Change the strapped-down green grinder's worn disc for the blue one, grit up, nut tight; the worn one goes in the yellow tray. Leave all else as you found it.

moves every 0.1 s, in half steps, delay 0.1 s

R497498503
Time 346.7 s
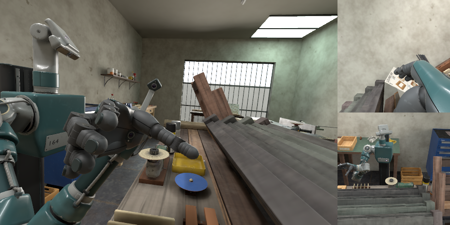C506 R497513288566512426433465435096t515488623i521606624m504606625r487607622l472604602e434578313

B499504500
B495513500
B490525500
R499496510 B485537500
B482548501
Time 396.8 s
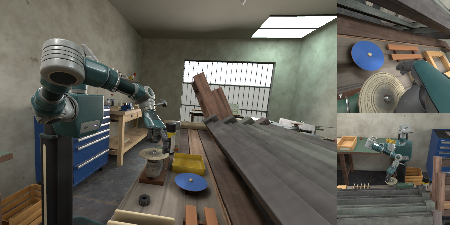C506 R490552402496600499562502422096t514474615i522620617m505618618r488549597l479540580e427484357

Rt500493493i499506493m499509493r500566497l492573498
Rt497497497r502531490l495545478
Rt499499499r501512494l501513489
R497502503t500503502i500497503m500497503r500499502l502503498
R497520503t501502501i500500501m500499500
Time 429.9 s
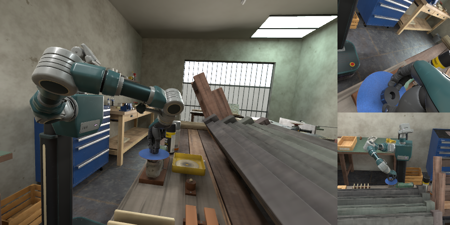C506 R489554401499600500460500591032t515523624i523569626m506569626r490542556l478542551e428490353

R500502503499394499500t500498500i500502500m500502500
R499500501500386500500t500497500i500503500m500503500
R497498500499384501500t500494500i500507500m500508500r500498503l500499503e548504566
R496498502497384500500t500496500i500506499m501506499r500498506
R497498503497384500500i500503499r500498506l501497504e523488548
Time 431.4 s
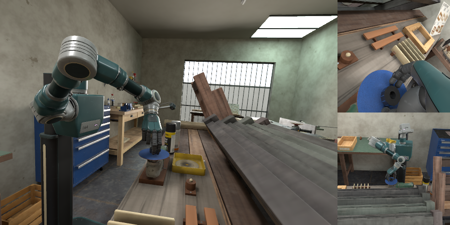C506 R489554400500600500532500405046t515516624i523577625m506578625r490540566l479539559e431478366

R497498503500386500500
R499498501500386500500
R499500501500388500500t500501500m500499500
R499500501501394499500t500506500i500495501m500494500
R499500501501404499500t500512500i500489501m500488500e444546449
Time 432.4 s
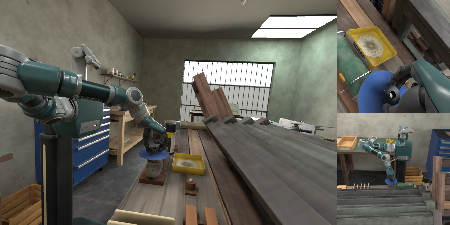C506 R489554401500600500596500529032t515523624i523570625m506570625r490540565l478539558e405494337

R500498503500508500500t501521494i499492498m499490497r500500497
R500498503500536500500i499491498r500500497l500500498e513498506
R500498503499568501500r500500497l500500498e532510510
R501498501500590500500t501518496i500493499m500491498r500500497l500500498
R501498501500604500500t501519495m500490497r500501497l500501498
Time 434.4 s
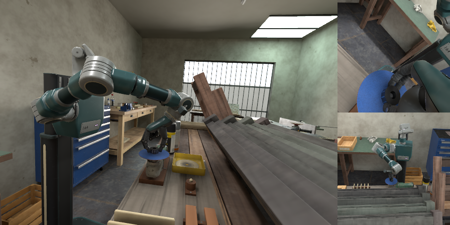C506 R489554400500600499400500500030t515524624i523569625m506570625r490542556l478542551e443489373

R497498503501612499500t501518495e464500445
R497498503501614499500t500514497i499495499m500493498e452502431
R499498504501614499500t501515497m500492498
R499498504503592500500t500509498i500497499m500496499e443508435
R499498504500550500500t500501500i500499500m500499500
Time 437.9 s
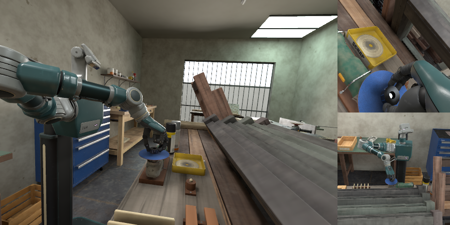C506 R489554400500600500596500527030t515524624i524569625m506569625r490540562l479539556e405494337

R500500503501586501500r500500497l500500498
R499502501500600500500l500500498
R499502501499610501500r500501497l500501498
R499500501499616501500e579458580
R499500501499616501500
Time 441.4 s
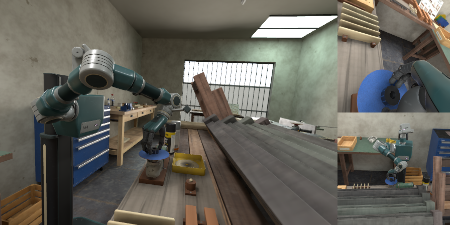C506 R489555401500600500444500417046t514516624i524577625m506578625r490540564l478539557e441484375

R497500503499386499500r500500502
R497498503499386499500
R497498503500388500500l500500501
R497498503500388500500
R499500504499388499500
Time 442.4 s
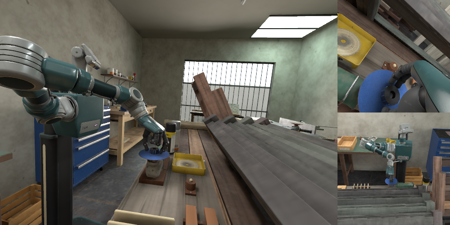C506 R489555400500600499600500491042t515518624i524575625m506575625r490540566l479539560e412489342

R501498501501436499500t500502500i500499500m500499500
R500500500503470500500t500508498i499497499m500497498r500500498l500500498
Rt501517496i499494498m500494497r500500497l501500497
Rt501520494i499491497m500491496r500500497
Rr500500497l501501497
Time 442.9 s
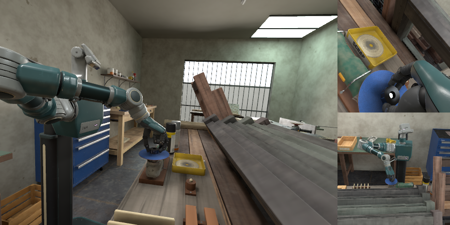C506 R489555400500600500596500529031t516524624i524569625m506570625r490540564l479539557e405495337

R500498503500522500500t500521494i499489498m500489497r500500497
R500498503500556500500t500514497i499493499m500493499r500500497l500500498
R500498503500582500500r500500497l500500498
R500500503500598500500t501515497m500493498l500500498
R499500501500608500500t501516496i499493498r500501497l500501498
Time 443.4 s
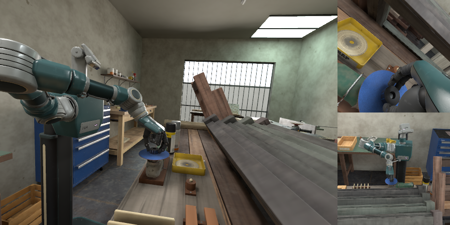C506 R489555401500600501599500485031t515524624i524569625m506569625r490540559l479540554e409491340

R499500501499614501500t502519495i499492498m500491497l500501498
R499500501499616501500t502521495i499491498e579468583
R499500501499614501500t502522494m500490497r500501499l500501499
R499500501500614500500t503522494i498491498
R499500501501614501500r499502499e557500571
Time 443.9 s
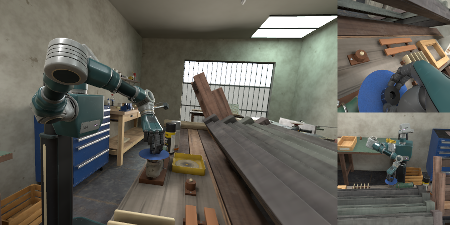C506 R489555401501600500539500408030t514524624i524568625m506569625r490541557l478541551e428482359

R499500501500614503500e548498569
R497500503500614503500e538492568
R497500503501616501500e533502552
R499500501501616501500
R499500501501614501500
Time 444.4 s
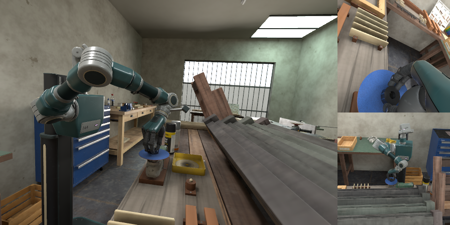C506 R489555401500600500439500421030t515524624i524569625m506569625r490543556l478541551e440481375

R497500503500612500500e513526498
R497500503501612499500
R497500503501614499500
R499500501500614500500t503518495i499492498m500491497
R499500501500612500500t503516496i499493498m500493497
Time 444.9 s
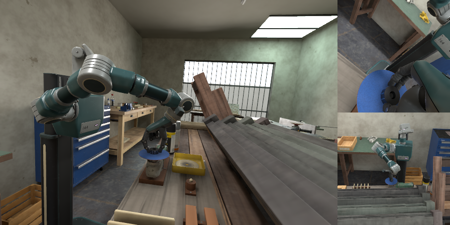C506 R489555400500600500401500512030t515524624i524569625m506569625r490543556l478541551e442488373

R499500501501612499500e457512428
R499500501501614499500t502518495i499491498m500491497e442518415
R499498501501608499500t501515496i499493498m500493498
R497498503501568499500t500505499i499498499m500498499
R499498504501520499500t500499500i500501500m500501500
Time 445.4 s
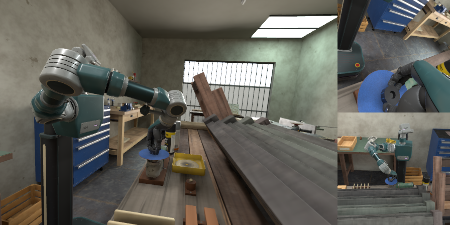C506 R489555400500600500456500590030t515524624i524569625m506570625r490543556l478541551e430490355

R499500504499460499500t501498500i500501500m500501500
R500500503499412499500t501498500i500502500m500502500
R500500503499388499500t500498500i500502500m500502500
R499500501500384500500t500495500i500506500m500505500r500499501l500499501
R496498502497384500500i500506500r500497503l501498503e544502562
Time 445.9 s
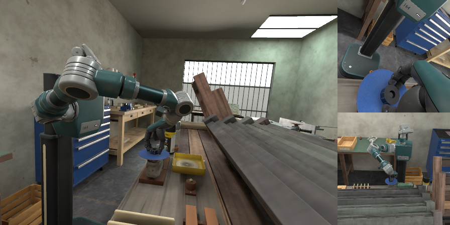C506 R489555401501600501414500550037t516521624i524573625m506573625r490543556l478541551e437492361

R497498503497384500500t499496500i500504500m500503500r500498506l501498505
R497498503497384500500e520484546
R499500501497386500500m500501500e506464541
R499498501497386500500r500500502l500500502
R499498501499384499500r500500502e486468506
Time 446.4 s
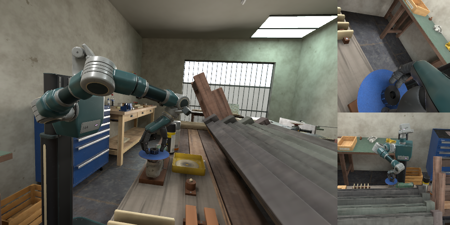C506 R489555401500600501413500451046t515516624i524577625m506577625r490540562l479539556e443489374

R499498501499384499500r500500502l500500502
R499498501499386499500r500500502
R499498504497388500500r500500502l501500502e464478465
R497498503497388500500
R497498503500386500500
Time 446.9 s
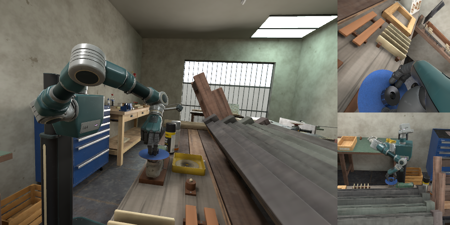C506 R489555400500600500499500400047t515516624i524577625m506577625r490540565l479539559e437482370

R497500503500386500500
R499500501500388500500
R500500503500388500500
R499498501501386499500
R497498503501388499500t500503500i499497500m500497500
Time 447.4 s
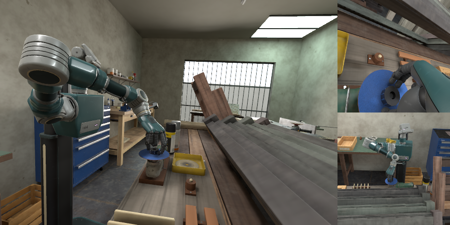C506 R489555401499600500586501449047t515516624i524577625m506577625r490540566l479539560e421484351

R499500501501398499500t500508500i500492500m500491500e435546441
R499500501501408499500t500512500i500488500m500488500
R501500501501428499500t500502500i500498500m500499500
R501500501501464499500t500506498i499499499m500498498r500500499l500500499
Rt500515496i499496498m500495497r500500497l500500497
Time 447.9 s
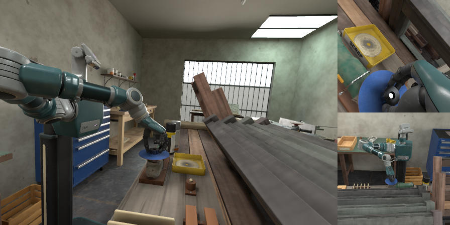C506 R489555401500600500596500527034t516521625i524570625m506571626r490540566l479539560e406495337

Rt501518495i499493498m500493497
Rt501518496i499493499m499492498r500500497l501500497
R499498501501516501500t501519496i499493499r500500497l501501497
R499498501501550501500t501520495i499491499m500491498
R500500503500578500500t500518495i499491498r500500497l500500498
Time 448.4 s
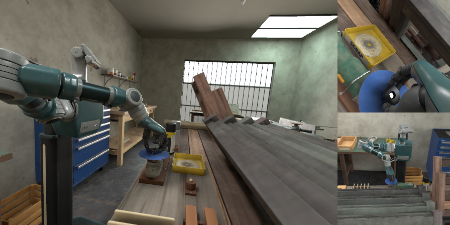C506 R489555401500600501598500520031t516524624i523570625m506570625r490540561l479540555e406495336

R500500503500596500500t500513497i499493499m500492498r500501497l500500498
R500500500499606501500t501516496i499492498m499491497l500500498
R500500500499612501500t502518496m499490497r500501498l500501498
R499500501499614501500t502521495i499491498r500501498e579468580
R499500501500616500500t502521494m500490497l500501499
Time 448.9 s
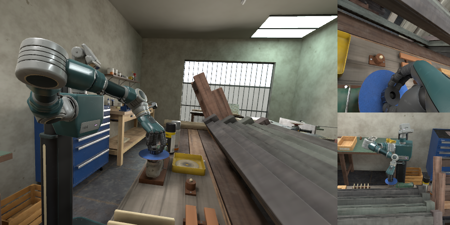C506 R489555401500600500575500434031t515523624i524569625m506569625r490541558l478540552e420486349

R499500501500616500500r500501499l500501499
R497500500500614503500r500501499e557494574
R497500500500614503500e545480579
R499500501500614500500e537486569
R499498501500614500500
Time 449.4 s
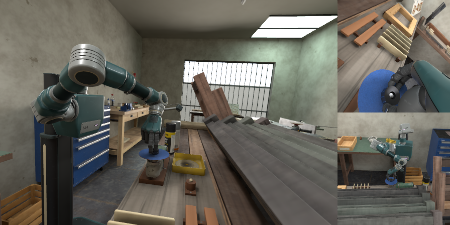C506 R489555400500600500480500402030t515524624i524568625m506569625r490542556l478541551e436482369

R499500501501612501500
R497500503500612500500e523528513
R497500503500612500500
R497500503500614500500
R497500503501614499500
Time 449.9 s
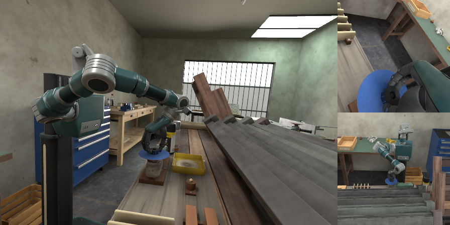C506 R489555400500600500406500467030t515524624i524569625m506569625r490542556l478541551e443487376

R497500503501612499500t502519495m499491497r499501500
R497500503501612499500t502517496i499493498m500492497
R499500501501614499500t502515496i499494498
R499500501500614500500m500493498e446508426
R499498501500610500500t502514497e438512422
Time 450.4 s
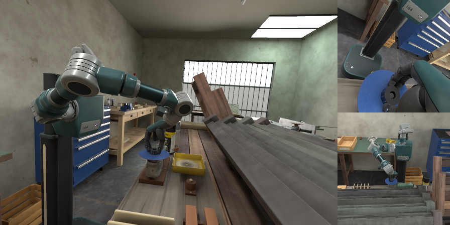C506 R489555400500600500424500565031t516524624i524569625m507570625r490543556l478541551e437490363

R500498503501576499500t501506499i500497500m500497499
Rt500499500i500500501m500500499
R499498504499474499500i500501500m500501500
R500500503499426499500t500498500i500502500m500501500
R500500503500400500500t500498500i500502499m500502500
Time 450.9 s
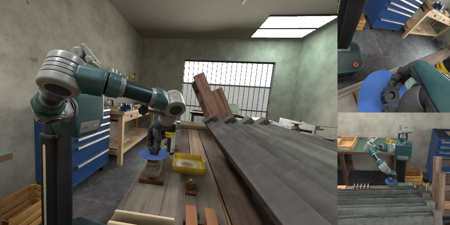C506 R489555400500600500446500584034t516522624i524571626m507571625r489543556l478541551e429491354

R499500501499392501500t499496500i500504500m500504500
R496500502497392500500t499495500i500505500m500506500r500500503l501498503e547504562
R496500502497392500500m500504500r500498506l501498505
R497498503497392500500r500499503l500499504
R499498501499392501500r500498505l500500502e513472545
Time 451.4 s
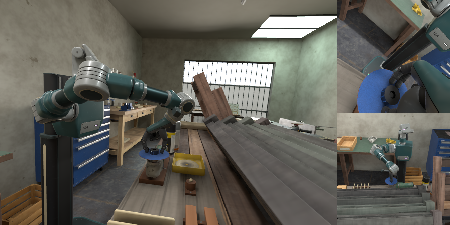C506 R489555400501600500400501504045t515517624i524577625m507577625r490542560l479539555e442493368

R499498501499392501500r500499505l500500502e502458540
R497498503497392500500e490450532
R497498503499394499500
R499498501499394499500l501500502e477466495
R499498501499394499500
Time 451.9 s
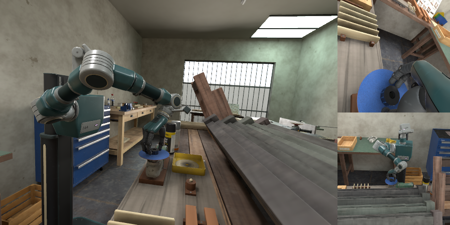C506 R489555401500600501441501419046t515516624i524577625m507577625r490541565l478539557e441484375

R497498503497394500500
R497498503499396501500l500500501
R499500504500396500500
R499500504500394500500
R499498501499394499500
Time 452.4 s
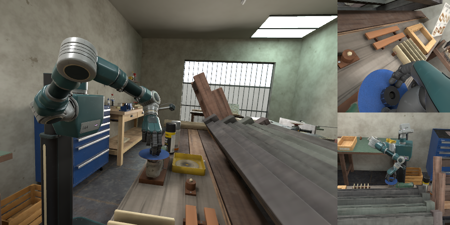C506 R489555401500600500534501406046t515516624i524577625m507577625r490541566l478539559e432479365

R499498501499396499500
R497500503501396499500
R497500503501394499500e427542423
R499500501500396500500t500502500i500498500m500499500
R499500501500404500500t500507500i500493500m500493500
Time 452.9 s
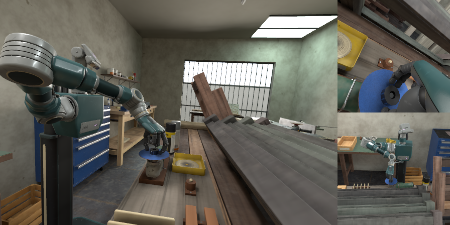C506 R489555401500600499597500475046t515516624i524577625m507577625r490541566l478539559e415486345

R500500500501412499500t500512500i500488500m500488500
R501498501503428500500t500505500i500495500m500495500
R501498501503460500500t500505499i499498499
Rt500513496i498495498m500496497r500500497l501500498
R499500501500498500500t501521494i498492498m499493497
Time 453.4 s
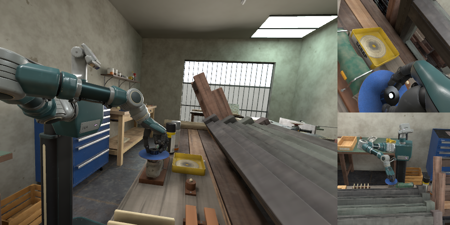C506 R489555401500600500594500535033t516522624i524570625m507570625r490541566l478539559e405495336

Rt500519495r500500497l501501497
Rt500517495r500500497
R500498503500510500500t500518495l501500498
R499498501500540500500r500500497l500500498e509498505
R499500501500570500500l500500498e526506510
